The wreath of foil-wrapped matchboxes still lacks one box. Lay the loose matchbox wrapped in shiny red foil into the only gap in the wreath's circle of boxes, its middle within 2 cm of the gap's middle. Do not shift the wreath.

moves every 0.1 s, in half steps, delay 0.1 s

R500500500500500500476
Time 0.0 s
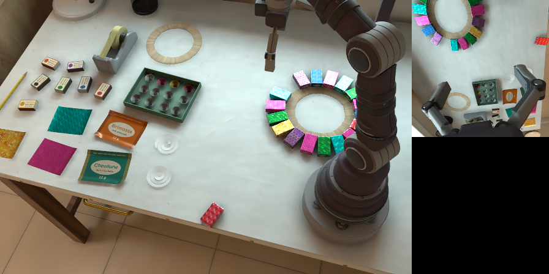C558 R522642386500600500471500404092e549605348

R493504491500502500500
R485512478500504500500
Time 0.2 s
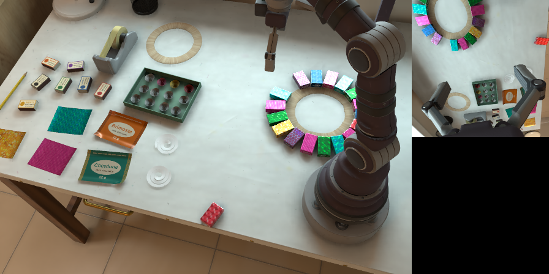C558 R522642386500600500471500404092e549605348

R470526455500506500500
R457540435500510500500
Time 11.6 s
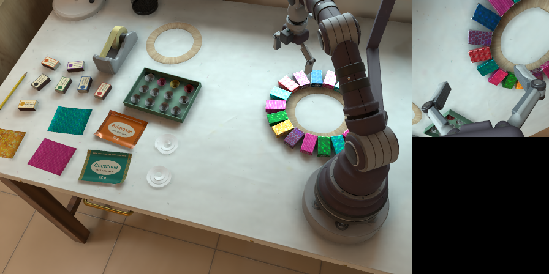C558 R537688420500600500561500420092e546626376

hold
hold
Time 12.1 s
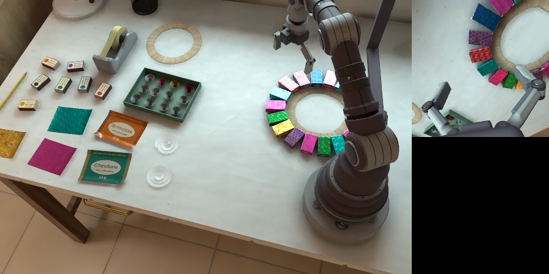C558 R537688420500600500561500420092e546626376

done
